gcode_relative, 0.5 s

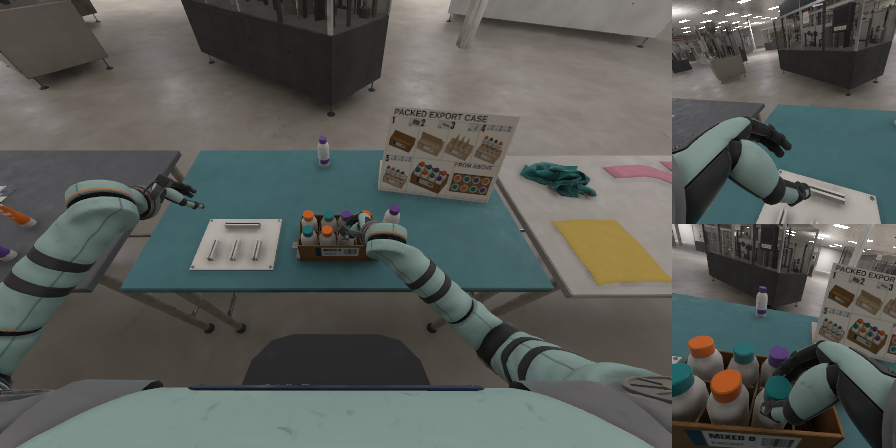R 431 -32 129, 18 52 -83, 94 -35 -1, 27, tips 13 17 105, 21 56 106, 5 58 105. L 447 350 242, 39 -43 -82, -74 -67 0, 44, tips 13 -11 105, 20 -67 105, 5 -68 105. Base. Head 0 53. Camera 70 2 650, 59 0 -80, 0 -100 0

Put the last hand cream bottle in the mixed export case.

T1 G91 G1 X0.0 Y0.0 Z0.0 A0.0 B0.0 C0.0 S40.7
T1 M100 (thumb) 0.0 -6.1 0.1
T1 M100 (index) 0.0 8.8 0.0
T1 M100 (middle) 0.0 5.8 0.1
T2 G91 G1 X0.0 Y0.0 Z0.0 A0.0 B0.0 C0.0 S44.1
